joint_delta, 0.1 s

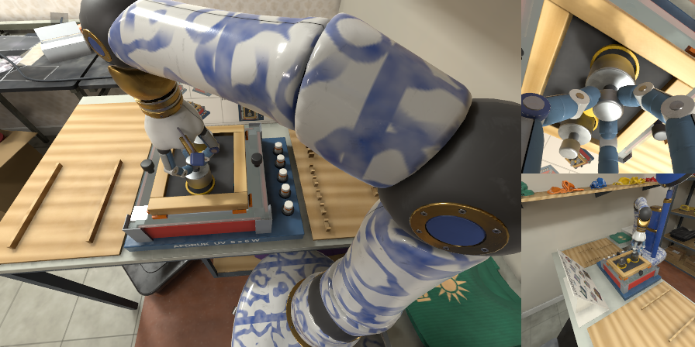R joints 72 4 124 95 -10 85 -37, 317 255 201, 11 -4 -99, 1 100 -4, 20, tips 0 -16 144, 14 9 146, -17 10 146. Torso joints 334. Base. Head -5 53. Camera 14 145 550, 60 -5 -80, -9 -100 0

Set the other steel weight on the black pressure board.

R494523507529487472519524t500537471i454475447m547473444 B500500500 E499500
